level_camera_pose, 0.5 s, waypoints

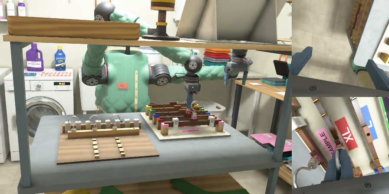R 236 369 1250, 0 100 1, -3 -1 100, 4. L 541 292 1504, 0 100 0, -97 0 -26, 110. Base. Camera 500, 1 26 97, 100 -5 0
R559592562500600501497499600004 L635573626500600500403500474110 B500500500

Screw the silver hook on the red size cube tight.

R559592562500600500479500598057
